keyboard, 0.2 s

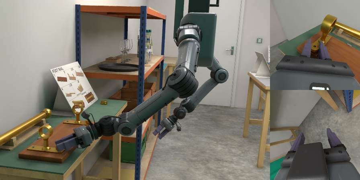R 175 709 1869, -68 72 -13, 46 55 70, 79. L -282 467 1088, -88 29 -36, -38 0 92, 27. Base. Camera 1367, 1 21 98, 100 -3 0

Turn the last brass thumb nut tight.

L> s1 e4 x10
